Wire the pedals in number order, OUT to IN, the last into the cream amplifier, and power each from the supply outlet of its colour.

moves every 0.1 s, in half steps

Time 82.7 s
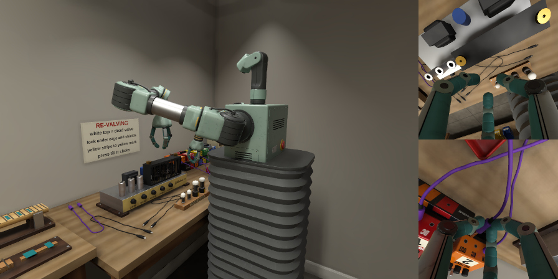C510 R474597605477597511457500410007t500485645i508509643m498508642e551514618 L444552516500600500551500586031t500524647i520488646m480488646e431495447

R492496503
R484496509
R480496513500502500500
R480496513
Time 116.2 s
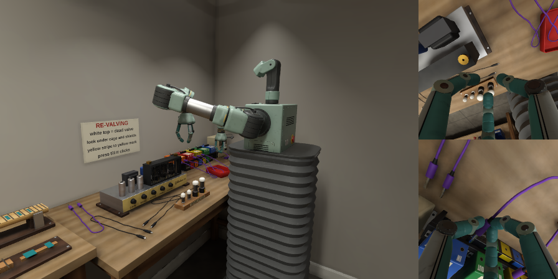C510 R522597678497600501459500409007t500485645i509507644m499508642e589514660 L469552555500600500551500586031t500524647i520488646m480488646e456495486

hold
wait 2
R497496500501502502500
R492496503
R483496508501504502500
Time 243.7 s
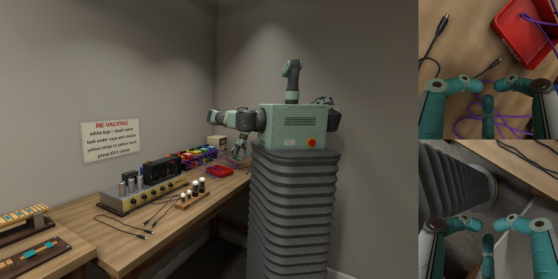C510 R617588621481594472552534578019t500482632i515509633m485509633e688503616 L548600630470594483419466453019t500518633i515491633m485491633e509525603

hold
R498498497 L490508493
L480522487
L464546479500498500500
L455562474500496500500
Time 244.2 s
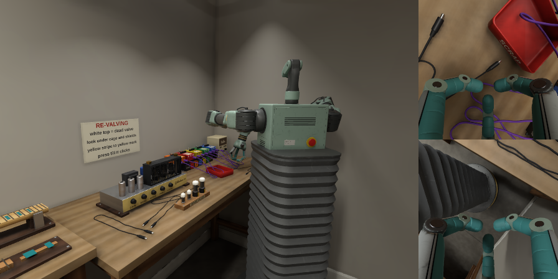C510 R617588621481594472552534578019t500482632i515509633m485509633e688503616 L546603629470594483419466453019t500518633i515491633m485491633e507527602

L458570474e468564477
L469566478
L483556488
L492542493
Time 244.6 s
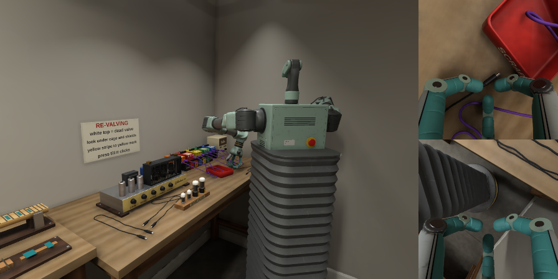C510 R616588621481594472552534578019t500482632i515509633m485509633e688503616 L540614626470594483419465452019t500518633i515491633m485491633e502536599

L498528497
L500518497
hold
hold
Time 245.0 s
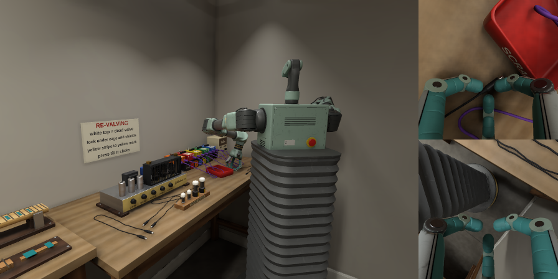C510 R617588621481594472552534578019t500482632i515509633m485509633e688503616 L539617626470594483419466452019t500519632i515491632m485492632e502538598

L500506497499498498500t500495500i496502500m504502500
hold
Li496502500m504502500
Lt500497501i496503500m505502500
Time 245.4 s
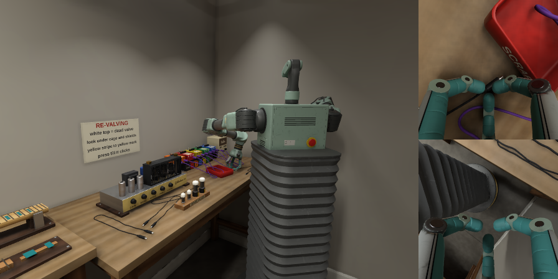C510 R616588621481594472552534578019t500482632i515509633m485509633e688503616 L539617626470594483420466451012t500515631i512493633m487494633e502539598

Lt500498502i496503500
Lt500498502i501500500m505502500
Li501499500m505502500
Lt500498502m505501499
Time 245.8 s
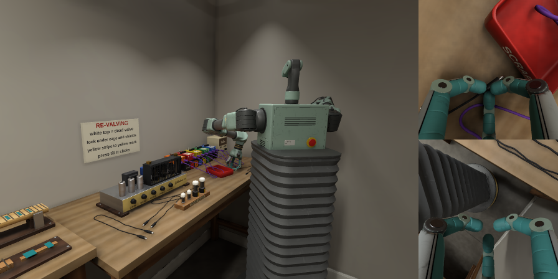C510 R617588621481594472552534578019t500482632i515509633m485509633e688503616 L540617626470594483420466451007t500512630i511494633m491497633e502538598

Lm506501500
Lt500498502m502499499
Lm501499499
Lt500498503
hold
Lt500503502i497502498m504501498
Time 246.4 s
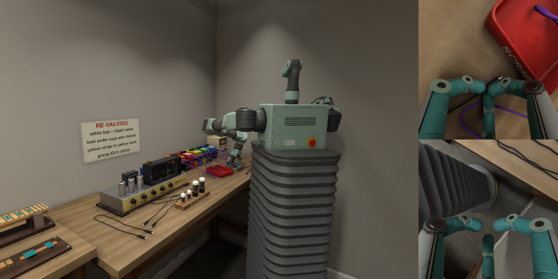C510 R616588621481594472552534578019t500482632i515509633m485509633e688503616 L539617626471594483420466451004t500508630i511493633m491496633e502538598

Lt500501501i494504496m507503495
Lt500500501i493504496m508504495
Lt500499501i493504495m509503494
Lt500498501i492504495m509503494
Lt500498500i492504494m510504493
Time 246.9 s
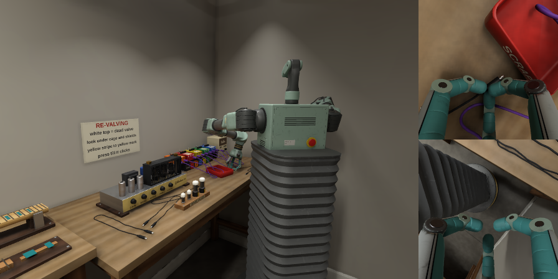C510 R617588621481594472552534578019t500482632i515509633m485509633e688503616 L540618626471594483420466451004t500509629i511495633m492497633e502539598

hold
Lt500497500i491505493m511504492
hold
Li491504493
Lt500500501i494503495m507502494
Lt500504503i499499498m500498498
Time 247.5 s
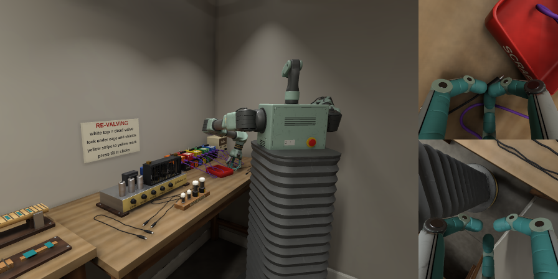C510 R617588621481594472552534578019t500482632i515509633m485509633e688503616 L540618626471594483420466451003t500509628i511495632m492498633e502539598

Lt500507504i503497500m495495500
Lt500508505m494494500
Lt500508505i504497501m494494501
L499502496t500509505i504498500m493493501
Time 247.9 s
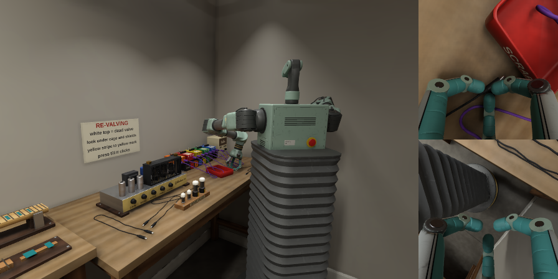C510 R617588621481594472552534578019t500482632i515509633m485509633e688503616 L540618626471594483420466451013t500514630i513492632m487494631e502539598

L499494496t500509505i504498500m494493501
L499482496t500508505i503498501m495494502
L499458496i501499501m497495502
L499436496t500500501
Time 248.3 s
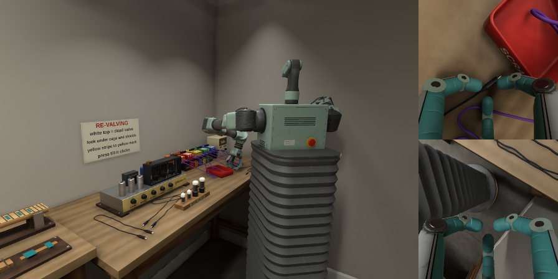C510 R616588621481594471552534578019t500482632i515509633m485509633e688503616 L540614626471594482420466451027t500523635i517490633m482488633e502537599

L499420498t500496498i499500500m502502500
L500420497
L500432497t500497498m503503500
L500448497m502502500
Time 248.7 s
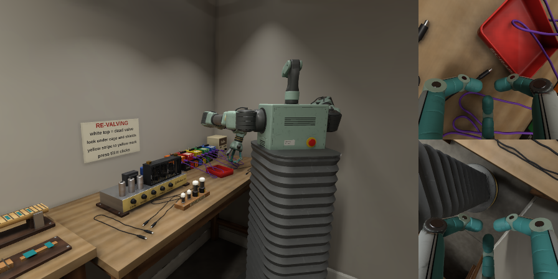C510 R616588621481594472552534578019t500482632i515509633m485509633e688503616 L540603626471594483420466451021t500519633i516490633m484490633e500527599

L499468498
hold
hold
hold
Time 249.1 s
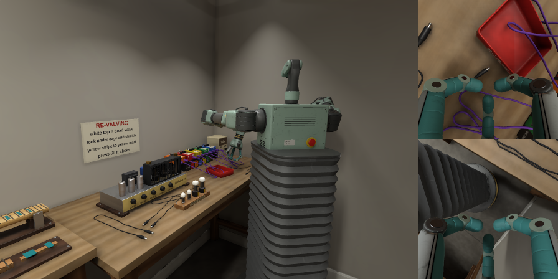C510 R616588621481594472552534578019t500482632i515509633m485509633e688503616 L540600626471594482420466451020t500518633i516490633m485491633e500524599

hold
L503488498
R498496497 L508478501
L516472508
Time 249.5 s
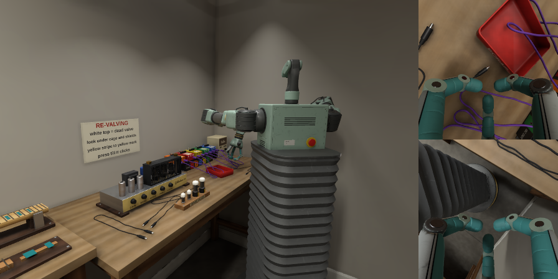C510 R616588621481594472552534578019t500482632i515509633m485509633e688503616 L540598626471594483420466451020t500518633i516490633m485491633e501523599

R496496495 L524472512
R498498497 L529480516
L533490518
L528506514
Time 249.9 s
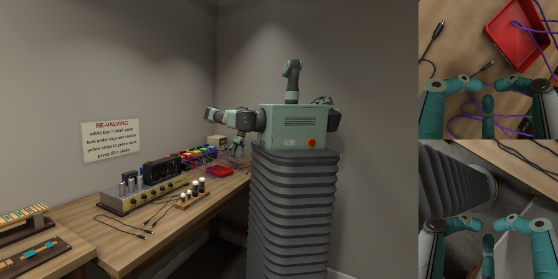C510 R616588621481594472552534578019t500482632i515509633m485509633e687503616 L545595629471594482420466451020t500518633i516490633m485491633e505521602

L523520510
L512524506
L507520502
L502512499
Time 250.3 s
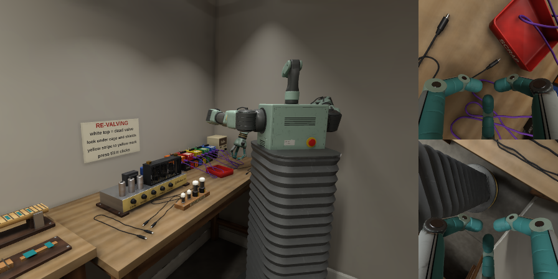C510 R616588621481594472552534578019t500482632i515509633m485509633e687503616 L547599631471594482420466451020t500518633i516490633m485491633e508524603

hold
hold
hold
L492510493
L483524488
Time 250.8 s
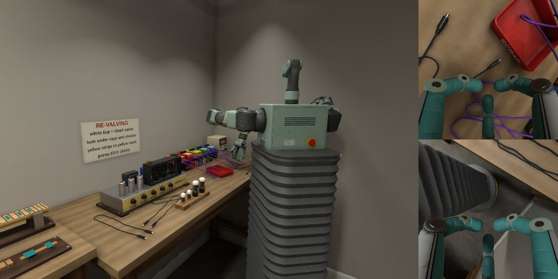C510 R616588621481594472552534578019t500482632i515509633m485509633e688503616 L547600630471594482420466451020t500518633i516490633m485491633e508525603

L469546478e474544485
L460562473e467558480
L462568473
L471566482
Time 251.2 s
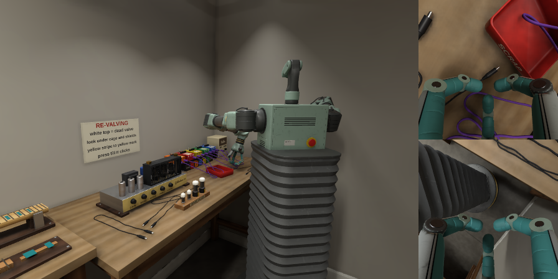C510 R616588621481594472552534578019t500482632i515509633m485509633e688503616 L542609627471594482420466451020t500518633i516490633m485491633e503532600

L486554488
L492542493
L499528496
L500518497
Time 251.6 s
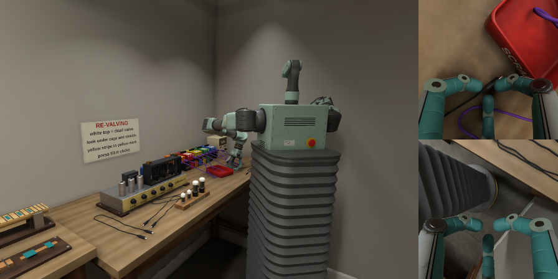C510 R616588621481594472552534578019t500482632i515509633m485509633e688503616 L540617626471594482420466451020t500518633i516490633m485491633e502538599

hold
Lt500496500i496503500m504502500
Li496502500
Li496502500m505502500
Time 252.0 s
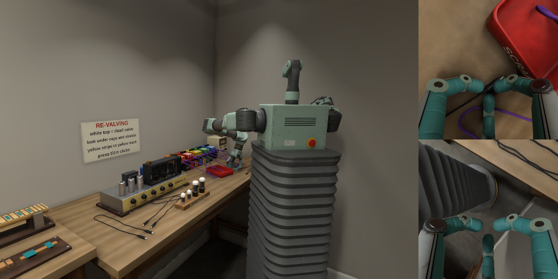C510 R616588621481594472552534578019t500482632i515509633m485509633e687503616 L540618626470594483420466451015t500516631i513493633m486493633e502538599

Li496502500m505502500
Lt500498502i496502500m505502500
Li496502500m505502500
Lt500498502i500500499m506501499
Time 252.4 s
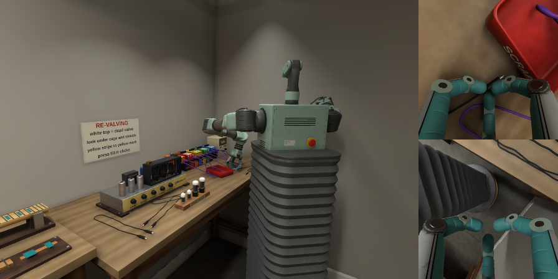C510 R616588621481594472552534578019t500482632i515509633m485509633e687503616 L540617626470594483420466451008t500513630i510494633m490496633e502538599

Lt500498502i501500499m506501499
Lm506501499
Lt500498502m502499499
hold
hold
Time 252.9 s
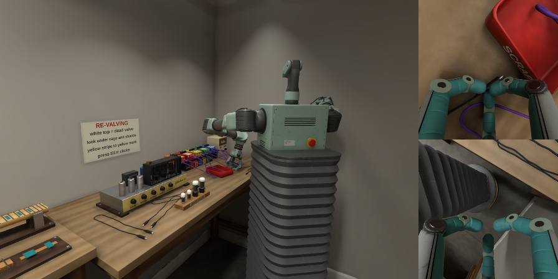C510 R616588621481594472552534578019t500482632i515509633m485509633e687503616 L540617626470594483420466451005t500510629i511494632m492497633e502538599

Lt500499503
Lt500503503i497501499m504501498
Lt500500501i494503496m508503495
Lt500498500i491505494m511505493
Lm511504493
Lm511504492
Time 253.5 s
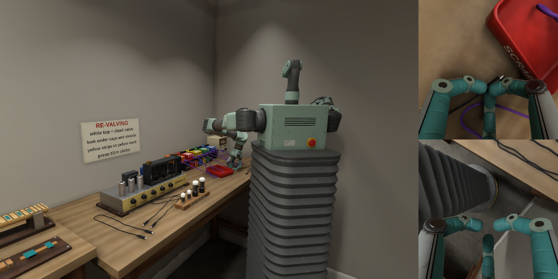C510 R616588621481594472552534578019t500482632i515509633m485509633e687503616 L540618626471594483420466451004t500510629i511495632m492498633e502538599

hold
Li491504493
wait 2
Lt500498501i492503494m510503493
Lt500502502i496501497m504499496
Lt500505504i501498500m497495499
Lt500506504i503497500m494494500
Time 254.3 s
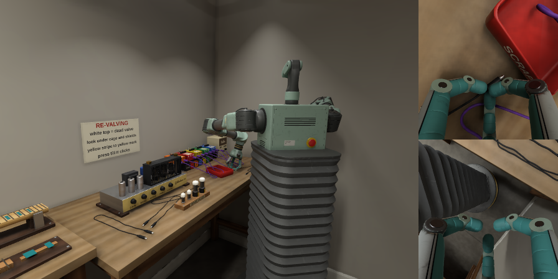C510 R616588621481594472552534578019t500482632i515509633m485509633e688503616 L540618626471594483420466451005t500510628i511495632m491497631e502538599

Lt500507505i504496500m494493500
Lt500507506m495493502
L499498496t500509506i504498501m494493502
L499488496t500509506m495493502
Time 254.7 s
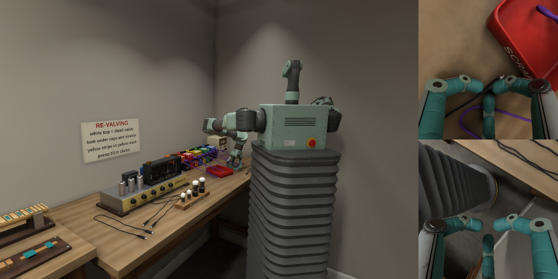C510 R616588621481594472552534578019t500482632i515509633m485509633e688503616 L540617626471594483420466451018t500516632i515491632m484492632e502538599

L499472496t500509505i501499500m496494501
L498448497
L499428498t500499499m500499500
L499418496t500496498m502503500
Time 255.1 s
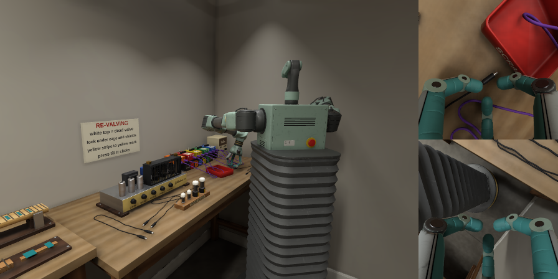C510 R616588621481594472552534578019t500482632i515509633m485509633e688503616 L540610626471594483420466451025t500522635i515491632m482487633e501533599

L499424496t500495497
L500438497
L500458497
Lm501501500
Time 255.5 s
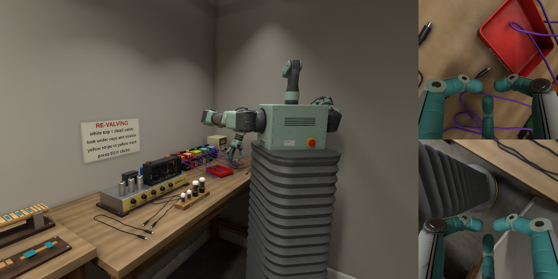C510 R616588621481594472552534578019t500482632i515509633m485509633e688503616 L540600626471594483420466451021t500518632i515491632m484490633e500525599

hold
hold
hold
L496510495
